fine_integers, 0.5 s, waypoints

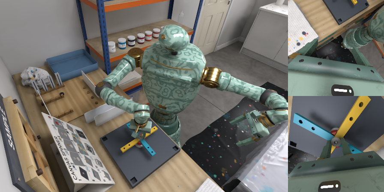R 465 -32 104, -1 0 -100, 28 -96 0, 31. L 361 411 274, 15 -54 -83, -96 -27 1, 110. Base. Camera 977 171 934, -68 -26 -68, -39 92 4
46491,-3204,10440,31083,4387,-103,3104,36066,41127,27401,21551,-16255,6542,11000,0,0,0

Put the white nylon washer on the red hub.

46491,-3204,10240,31089,4379,-84,4604,36051,41181,27382,21552,-16259,6544,11000,6,-7,-1
